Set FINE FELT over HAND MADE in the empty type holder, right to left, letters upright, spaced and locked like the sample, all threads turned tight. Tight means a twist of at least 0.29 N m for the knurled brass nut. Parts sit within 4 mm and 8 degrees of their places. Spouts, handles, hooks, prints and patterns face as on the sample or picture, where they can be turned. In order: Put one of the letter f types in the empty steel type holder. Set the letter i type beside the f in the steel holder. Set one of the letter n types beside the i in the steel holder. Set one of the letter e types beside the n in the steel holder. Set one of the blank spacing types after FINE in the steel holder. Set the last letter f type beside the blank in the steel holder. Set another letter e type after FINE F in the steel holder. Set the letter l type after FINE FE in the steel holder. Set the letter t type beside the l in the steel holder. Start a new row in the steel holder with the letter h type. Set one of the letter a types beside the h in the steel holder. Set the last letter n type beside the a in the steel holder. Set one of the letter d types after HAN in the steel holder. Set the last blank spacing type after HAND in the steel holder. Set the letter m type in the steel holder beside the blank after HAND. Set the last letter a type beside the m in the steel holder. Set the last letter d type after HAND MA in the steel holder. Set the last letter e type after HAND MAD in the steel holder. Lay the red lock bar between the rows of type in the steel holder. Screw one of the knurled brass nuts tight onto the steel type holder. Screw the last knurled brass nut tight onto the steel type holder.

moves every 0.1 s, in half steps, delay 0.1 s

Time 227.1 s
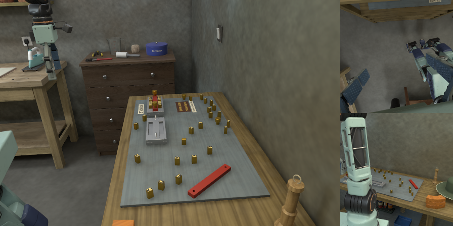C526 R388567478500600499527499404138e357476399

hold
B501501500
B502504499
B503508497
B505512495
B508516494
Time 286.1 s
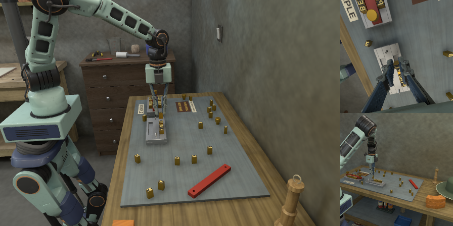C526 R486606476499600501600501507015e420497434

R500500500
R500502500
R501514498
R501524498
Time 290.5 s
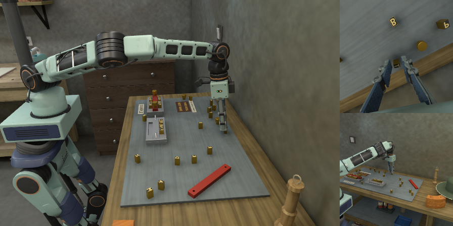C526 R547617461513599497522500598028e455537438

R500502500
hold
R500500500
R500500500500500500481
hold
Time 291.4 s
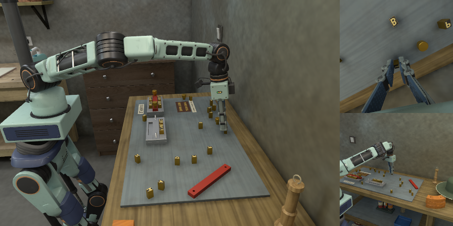C526 R547617461513599497522500598015e455538438

R500498500
R499486502500502500500
R495470502500504500500
R473454509500516500500
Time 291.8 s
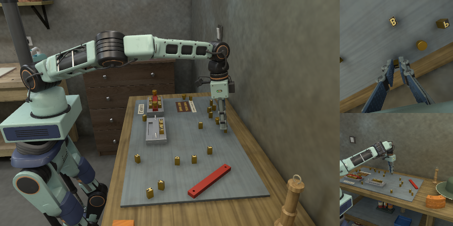C526 R547614461513599497524500597015e454536438

R445446515500532500500
R413456525500550500500
R388474530501564503500e444422483
R375490531500572504500e442424491
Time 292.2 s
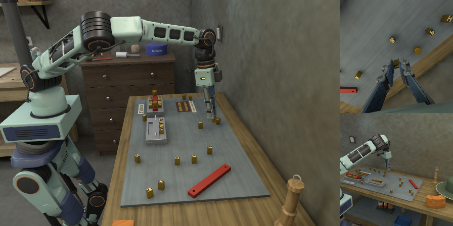C526 R533605466513599493550500586015e447524435

R374496533501576503500e445426505
R371500536501578503500e444426517
R373500535501574503500e445432526
R383500531500568504500e451442528
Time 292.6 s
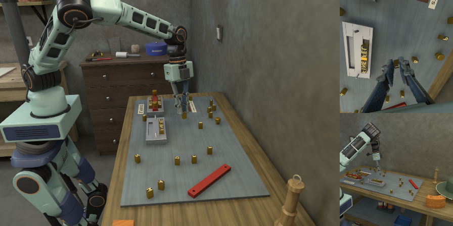C526 R502604474506599487592499540015e430502438

R399500528500560504500e457452529
R432504521501542503500e471470521
R463506512501522503500e488488510
R488506504e499498502
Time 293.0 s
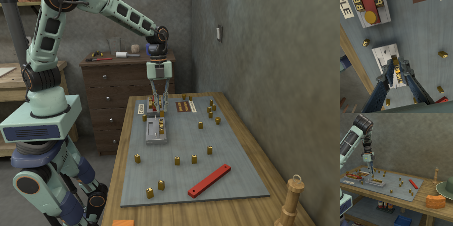C526 R486605479501599486600501508015e423495442

R499504502500502500500e503502499
hold
R500500500
hold
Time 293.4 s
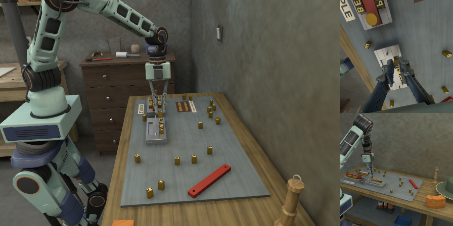C526 R486606479500599486600501507015e423495442

hold
R500512500
R500524500
R500526500
R501520498
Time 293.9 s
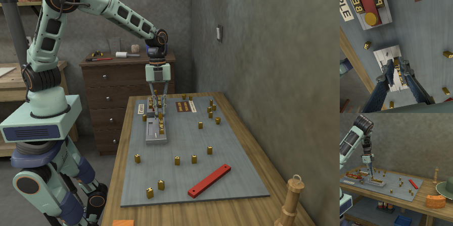C526 R486608479500599486600501507015e425496442

R501516498
R500514500
R500514500
R500512500
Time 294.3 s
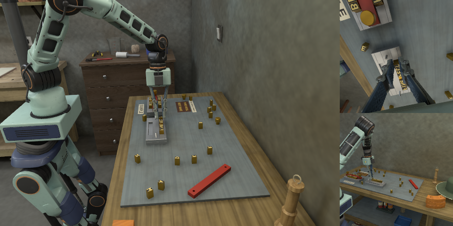C526 R486613479500599486600501507015e427498442

hold
hold
R500504500502500501513
hold
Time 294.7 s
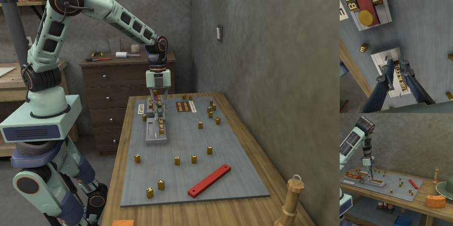C526 R486613479500599486600501507015e427498442

R500502500
hold
R500492500
R500480500
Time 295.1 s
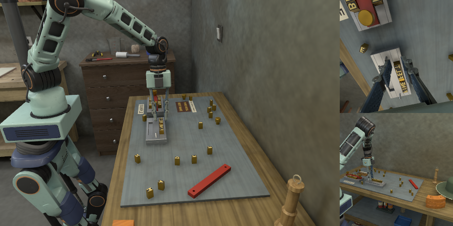C526 R486614479500599487600501507028e427498442

R502468501
R502462501
R516470508500510500500
R539484521502524501500
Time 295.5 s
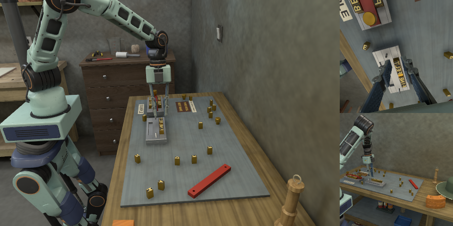C526 R486607479500599487600501506028e425496443

R569496537504542500500e559536518
R597502550507558498500
R613502558509568499500
R620502563508572497500
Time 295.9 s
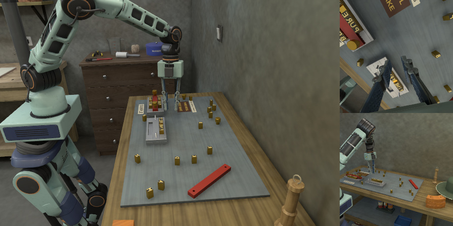C526 R504606488496600491595501470028e441506450

R618504562507572494500
R616506561507572492500e566574568
R603510554505562491500e554574566
R581518541503548493500
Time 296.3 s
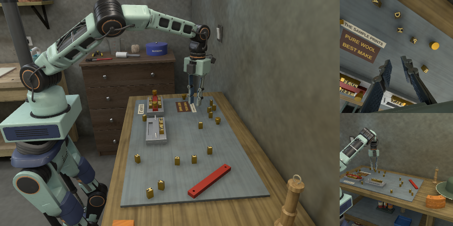C526 R529607501496600498566502425028e456523465

R550518526503530493500
R524516511502514494500
R510510502
hold
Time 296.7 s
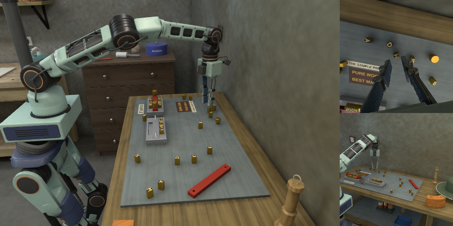C526 R538611505498600500551501414028e460530471

hold
hold
hold
hold
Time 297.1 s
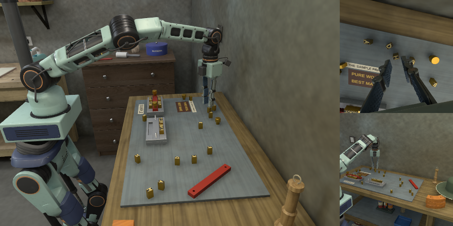C526 R539611505499600500551501414028e459529471

R500510500500502500500
R500520500500504500500
R500524500
R500522500500502500500
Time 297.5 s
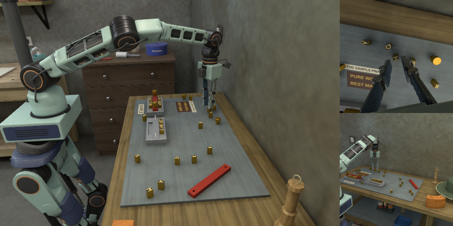C526 R539615505499600500549501413028e460530470

R500518500
R500512500
R500506500
hold
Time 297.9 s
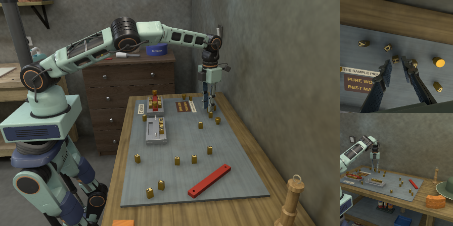C526 R539617505499600500549501413028e460531470

hold
R500500500500500500481
hold
hold
hold
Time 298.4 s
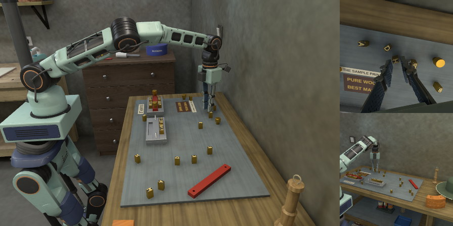C526 R539617505499600500549501413016e460531470

hold
hold
R500498500
R498484499
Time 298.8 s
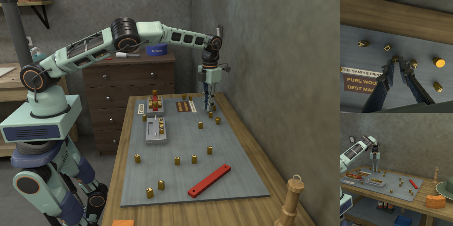C526 R539618505499600500549501413015e460531470

R495468496500504500500
R477454481500522500500
R457448462500542500500
R430456441500564500500e443412442
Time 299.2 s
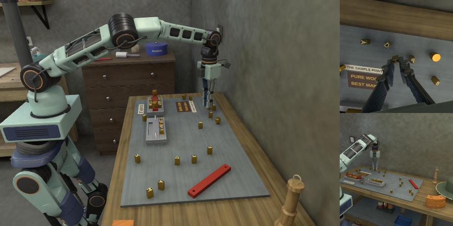C526 R535610503499600500538500408015e455521466

R411474425499584502500
R400488415499594502500
R396496413501596503500
R398500414501596503500
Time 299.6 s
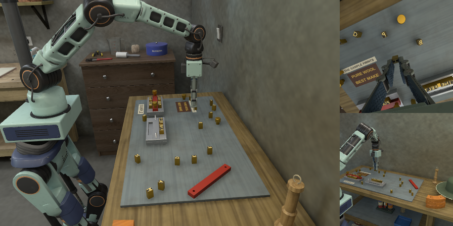C526 R518605489500600500485500401015e442505457

R399500412501596503500e413434488
R398498414499598502500e412442496
R401498417499594502500
R408500422499588502500
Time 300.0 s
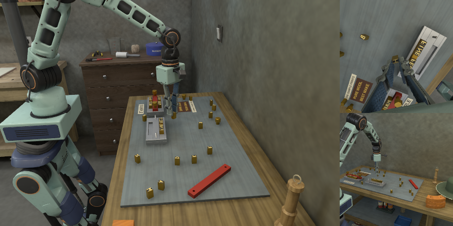C526 R492605468500600500417500445015e416487455

R419502431501576503500
R445504453501552503500
R473504477499526504500
R492506493
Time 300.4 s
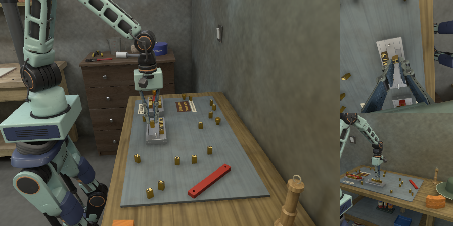C526 R477605455500600501400500491015e407482458

hold
R500502500500500500500
hold
hold
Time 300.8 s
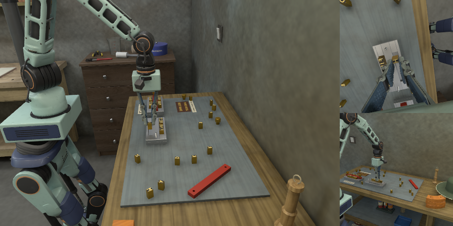C526 R476606455499600500400499493015e407482458

hold
R502514501
R502526501498500499500
R503528499
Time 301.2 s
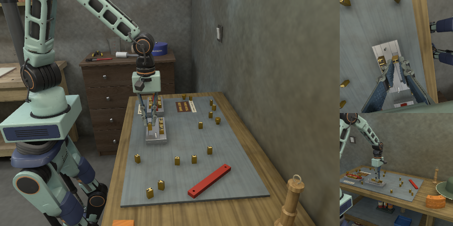C526 R477609455499600500400499493015e409483457

R501522498
R499518497
R499516497
R501512498
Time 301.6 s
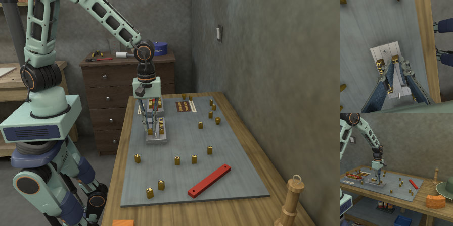C526 R477613454499600500400499493015e412484456

R501508498
R501504498
hold
hold
R501504498500500500513
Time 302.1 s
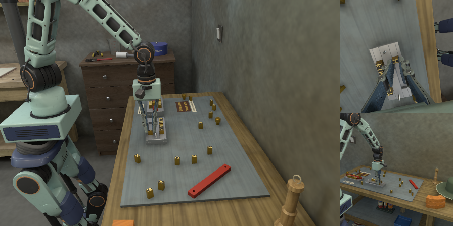C526 R477614454499600500400499493015e412485456

hold
hold
hold
R500492500
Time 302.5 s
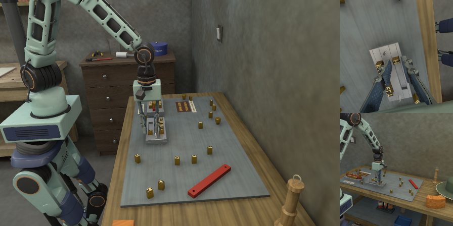C526 R477615454499600500400499493028e412485455

R500482500
R500474500
R501470503
R512476513500492500500
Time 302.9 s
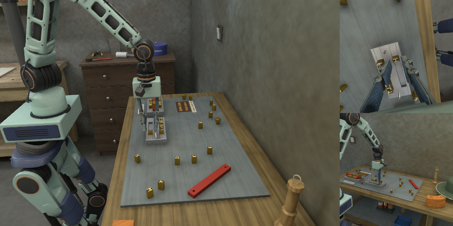C526 R477611454499600500400499493028e410484456

R529488530498480499500
R550500553498466499500
R571502576496454499500e556526498
R585502592494444498500
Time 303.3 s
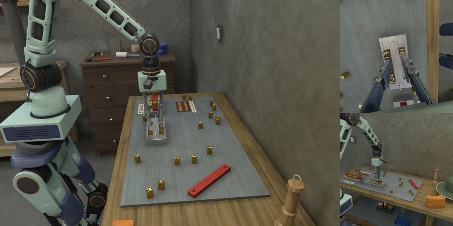C526 R485608463500600499404499474028e417486457

R588500595494440498500
R590500601497438497500
R591500599498440495500
R590502596498442495500
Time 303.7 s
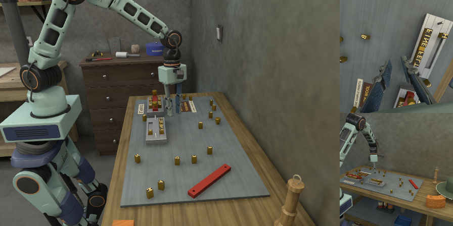C526 R505608484502600496425499434028e433496461

R589500598498440495500
R590500596498440493500e566566534
R590500596498440493500e564572539
R590502596498440493500
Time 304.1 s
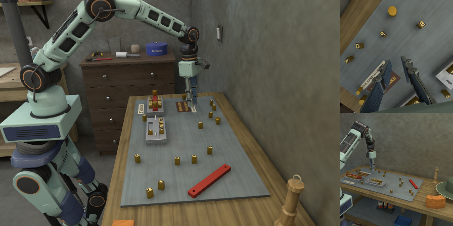C526 R525608505507600496462499407028e449512470

R588502595500442494500
R578504583500450494500
R562508562500462494500
R538510540502474494500
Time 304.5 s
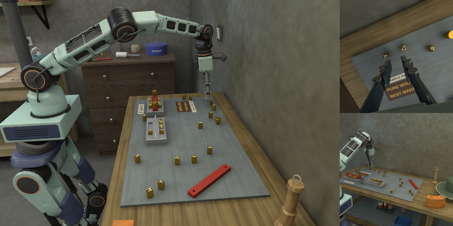C526 R542609522510599499498499400028e458526481

R517508517
R506504502
R503500499501500498500
hold
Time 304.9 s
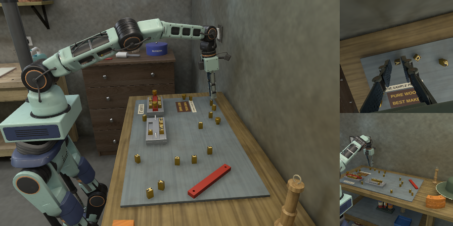C526 R547611527513599501510500401028e460533486

hold
R500510500
R500520500
R500524500
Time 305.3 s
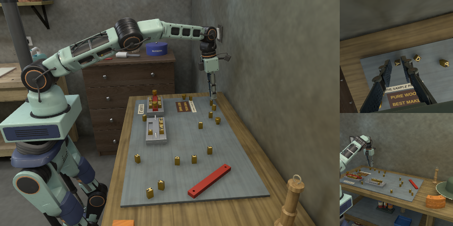C526 R547613527513599501510500401028e460534486

R500522500
R500518500
R501514498
hold
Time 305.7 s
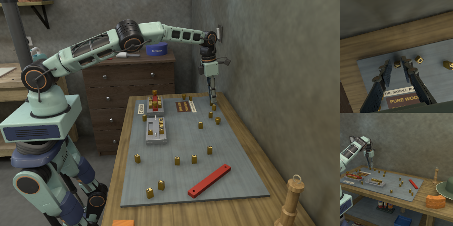C526 R547617527513599501510500401028e461535486

R500502500
hold
hold
R500500500500500500481
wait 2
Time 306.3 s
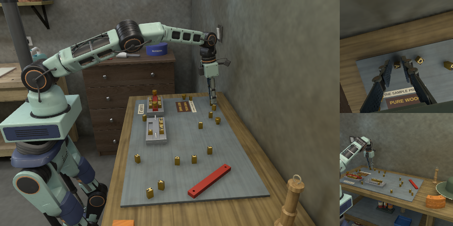C526 R547617527513599501510500401026e461535486

hold
hold
hold
hold
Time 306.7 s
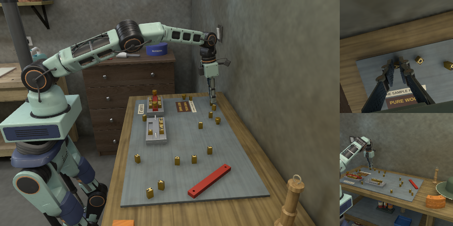C526 R547617527513599501510500401015e461535486

hold
R500492500
R498478499500498500500
R489460489500492500500
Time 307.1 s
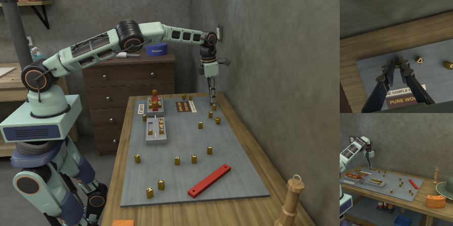C526 R547616527513599501510500401015e461535486

R473446470500482500500
R452446447500468500500e469422420
R428458425500456500500e455414393
R414474412501446503500
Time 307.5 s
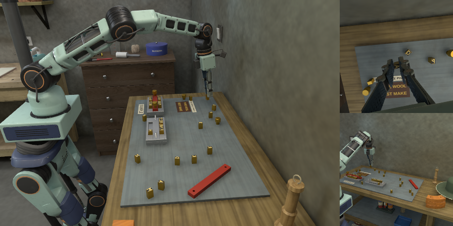C526 R539606519514599503528499404015e456523476

R408488409500442504500
R408498409500442504500
R409502408499442502500e435462402
R408500405499442502500
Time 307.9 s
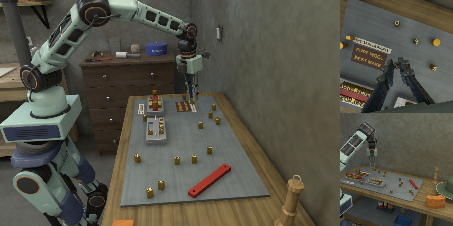C526 R516603497510599510570500429015e438505447

R408500405499440502500
R409500408500440504500
R410500406500442504500e426494420
R410500406499442502500e422500423
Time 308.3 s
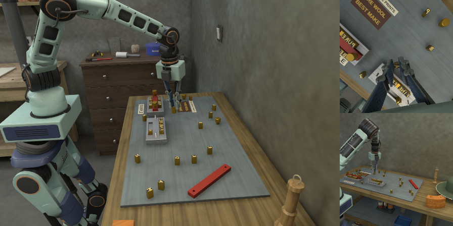C526 R496603477505599513594500466015e420500430

R410502406499442502500
R424506420499450502500
R444510440501462503500
R465512463501474503500
